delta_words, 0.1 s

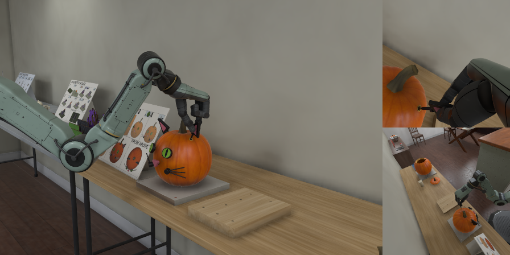R 16 248 1222, 16 98 13, 83 -21 51, 0, tips 19 44 148, 23 65 151, 8 54 75, -13 52 68. Base. Camera 1244, 0 20 98, 100 -1 0

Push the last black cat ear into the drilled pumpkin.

R left 1 down 4 away 3 cw 1t503512496i502486495m500500500r500500500 B500500500
